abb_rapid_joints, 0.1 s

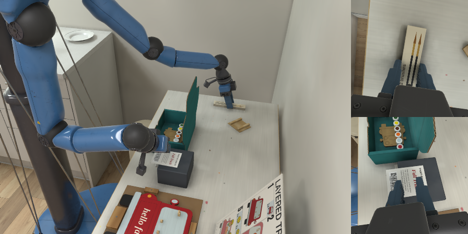R joints 20 -12 123 45 -104 -88, 396 -171 147, 27 63 -73, 96 -21 18, 24. L joints 12 36 44 8 -64 -28, 685 317 18, 30 -6 -95, -22 -97 -1, 30. Torso joints 728. Base. Camera 476 -964 853, -4 81 -59, 100 5 0
T_ROB_R: MoveAbsJ [20.3,-11.5,122.9,44.5,-103.5,-88.0], vmax, fine, tool0;
T_ROB_R: g_MoveTo 24.5;
T_ROB_L: MoveAbsJ [12.1,36.3,43.8,7.9,-64.0,-27.6], vmax, fine, tool0;
T_ROB_L: g_MoveTo 30.3;
Set_torso [728.2];
Set_base [0.0,0.0,0.0];

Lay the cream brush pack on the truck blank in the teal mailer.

T_ROB_R: MoveAbsJ [20.3,-11.5,122.9,44.5,-103.6,-88.0], vmax, fine, tool0;
T_ROB_L: MoveAbsJ [12.1,36.4,43.5,7.9,-63.9,-27.6], vmax, fine, tool0;
T_ROB_L: g_MoveTo 20.3;
Set_base [-0.1,0.0,0.0];
